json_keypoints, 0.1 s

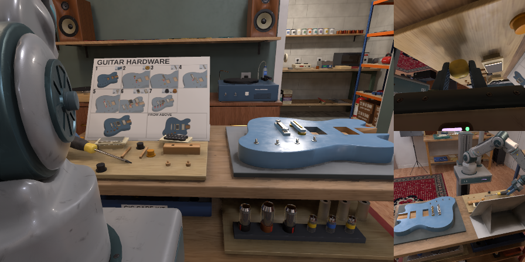R 474 235 919, -15 -62 -77, 97 -24 1, 33. Camera -96 -152 1134, 95 7 -31, 7 -100 -2
{"arm": {"points": [491.9, 309.7, 1011.7, 448.0, 242.0, 919.1, 499.5, 229.0, 919.3]}}

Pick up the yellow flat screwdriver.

{"arm": {"points": [483.4, 275.7, 1063.8, 445.9, 229.0, 956.8, 495.0, 216.6, 957.0]}}
